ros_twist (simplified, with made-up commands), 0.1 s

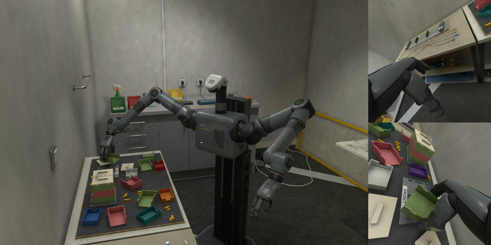R 434 -609 924, 0 0 -100, 94 34 0, 72, tips 17 4 124, 28 93 125, 6 93 124, -14 43 57. L 421 467 975, 0 0 -100, -100 9 0, 96, tips 17 13 122, 29 -106 123, 6 -107 125, -13 -40 67. Base. Camera 1412 898 1681, -72 -63 -29, -65 76 -1

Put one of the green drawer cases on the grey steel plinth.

right_twist: {linear: {x: 0.034, y: 0.002, z: -0.006}, angular: {x: -0.01, y: -0.04, z: 0.47}}
right_gripper: {position: 0.057}
right_thumb: {thumb_x: 0.000, thumb_y: 0.000, thumb_z: 0.000}
right_index: {index_x: 0.000, index_y: 0.000, index_z: 0.000}
right_middle: {middle_x: 0.000, middle_y: 0.000, middle_z: 0.000}
right_ring: {ring_x: 0.000, ring_y: 0.000, ring_z: 0.000}
left_twist: {linear: {x: 0.000, y: 0.000, z: 0.000}, angular: {x: 0.00, y: 0.00, z: 0.00}}
left_gripper: {position: 0.096}
left_thumb: {thumb_x: 0.000, thumb_y: 0.000, thumb_z: 0.000}
left_index: {index_x: 0.000, index_y: 0.000, index_z: 0.000}
left_middle: {middle_x: 0.000, middle_y: 0.000, middle_z: 0.000}
left_ring: {ring_x: 0.000, ring_y: 0.000, ring_z: 0.000}
cmd_vel: {linear: {x: 0.000, y: 0.000}, angular: {z: 0.00}}
